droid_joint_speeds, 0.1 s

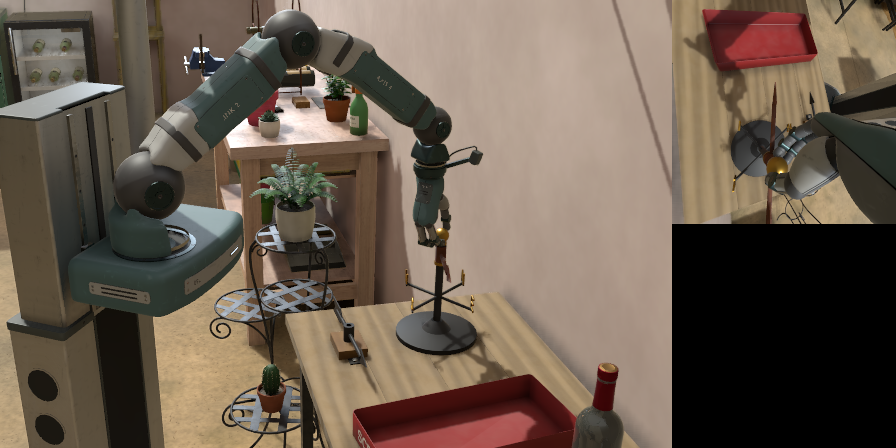R joints -49 44 84 52 158, 455 454 242, 19 57 -80, -26 -76 -60, 22, tips 16 28 124, 24 64 125, 6 66 125. Torso joints 656. Base. Camera 776 -1085 897, -31 87 -38, 94 34 0

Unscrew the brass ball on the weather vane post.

[0.14, 0.09, -0.18, 0.09, -2.16, 0.93, 0.000, 0.000, 0.000, 0.000, 0.000, 0.000, 0.000, 0.000, 0.000, 0.000, 0.000, 0.000, 0.00]
